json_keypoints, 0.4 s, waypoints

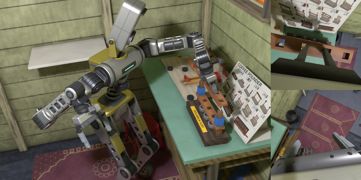R 336 -471 362, 42 0 -91, 0 -100 0, 110. L 517 195 275, 24 24 -94, 72 -69 1, 48. Base. Camera 1027 -1013 1162, -54 62 -57, 78 62 -7
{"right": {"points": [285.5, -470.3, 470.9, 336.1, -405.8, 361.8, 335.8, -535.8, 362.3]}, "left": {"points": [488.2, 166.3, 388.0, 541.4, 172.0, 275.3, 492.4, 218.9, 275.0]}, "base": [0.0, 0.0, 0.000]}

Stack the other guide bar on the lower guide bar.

{"right": {"points": [285.6, -470.0, 470.9, 336.1, -405.6, 361.6, 335.7, -535.6, 362.2]}, "left": {"points": [488.0, 165.9, 372.1, 537.2, 175.1, 259.2, 495.5, 215.0, 259.1]}}
